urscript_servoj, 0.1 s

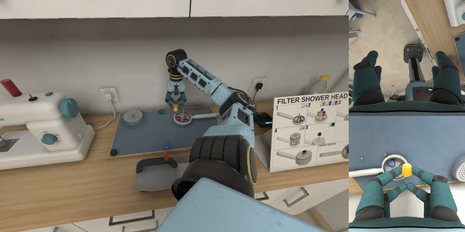R joints -29 74 52 91 -104 111 141, 334 -594 134, 0 2 -100, 89 45 1, 16, tips 19 -16 130, 19 16 131, -19 6 127, -19 -6 127. L joints 139 6 -127 35 -39 115 -66, 518 147 431, 0 0 -100, 0 -100 0, 112, tips 19 66 131, 19 -66 131, -19 -66 131, -19 66 131. Torso joints 722. Base. Head -64 40. Camera 90 -79 532, 34 -69 -64, -90 -44 0
servoj([-0.5058, 1.2853, 0.9028, 1.5831, -1.8139, 1.9393, 2.4555]) # right
rq_move(218) # right
set_thumb([0.019, -0.016, 0.130]) # right
set_index([0.019, 0.016, 0.131]) # right
set_middle([-0.019, 0.006, 0.127]) # right
set_ring([-0.019, -0.006, 0.127]) # right
servoj([2.4196, 0.0998, -2.2247, 0.6063, -0.6776, 2.0018, -1.1525]) # left
rq_move(0) # left
set_thumb([0.019, 0.066, 0.131]) # left
set_index([0.019, -0.066, 0.131]) # left
set_middle([-0.019, -0.066, 0.131]) # left
set_ring([-0.019, 0.066, 0.131]) # left
set_torso([0.722])
set_base([0.000, 0.000, 0.0000])
set_head([-1.1170, 0.6955])

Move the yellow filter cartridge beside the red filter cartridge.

servoj([-0.4949, 1.3389, 0.8763, 1.2823, -1.8760, 1.8558, 2.4463]) # right
rq_move(251) # right
set_thumb([0.019, -0.007, 0.127]) # right
set_index([0.019, 0.000, 0.124]) # right
set_middle([-0.019, 0.001, 0.125]) # right
set_ring([-0.019, -0.002, 0.125]) # right
set_base([0.000, 0.000, 0.0004])
set_head([-1.1149, 0.6950])
